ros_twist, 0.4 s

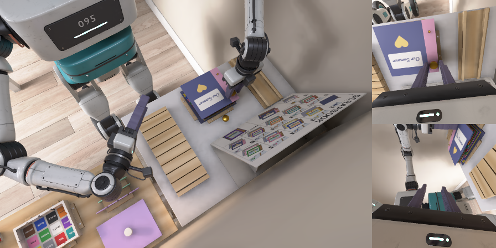R 371 17 214, -62 76 -18, -1 -24 -97, 50. L 449 346 69, 0 0 -100, 3 100 0, 36. Base. Camera 664 -62 859, -25 22 -94, 57 82 4

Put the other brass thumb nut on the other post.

right_twist: {linear: {x: 0.000, y: 0.000, z: 0.000}, angular: {x: 0.00, y: 0.00, z: 0.00}}
right_gripper: {position: 0.050}
left_twist: {linear: {x: 0.004, y: -0.006, z: 0.054}, angular: {x: 0.00, y: 0.00, z: 0.24}}
left_gripper: {position: 0.036}
cmd_vel: {linear: {x: 0.000, y: 0.000}, angular: {z: 0.000}}
